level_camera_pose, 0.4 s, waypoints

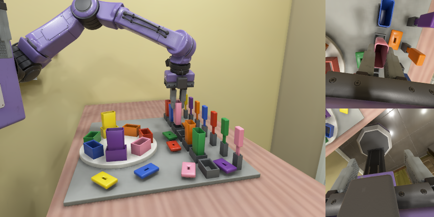R -271 -3 297, 0 100 0, -14 0 -99, 94. L 51 187 723, -4 98 21, 98 0 18, 22. Base. Camera 1174, 0 27 96, 100 1 0
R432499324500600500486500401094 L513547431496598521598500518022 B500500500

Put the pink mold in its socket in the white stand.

L504533416503598520600499490017
